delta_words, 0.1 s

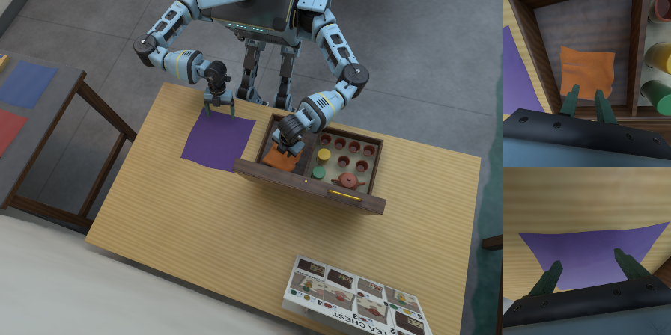R -270 1178 698, -9 93 -37, 99 3 -16, 96. L 2 1130 492, -11 99 5, 76 11 -64, 30. Base. Camera 1222, -11 93 35, 99 11 0

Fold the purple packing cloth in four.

R left 13 up 1 near 5 tipaway 3 ccw 8 close 5 L left 22 down 1 away 10 tipnear 1 cw 8 tipright 1 open 3 B500500500
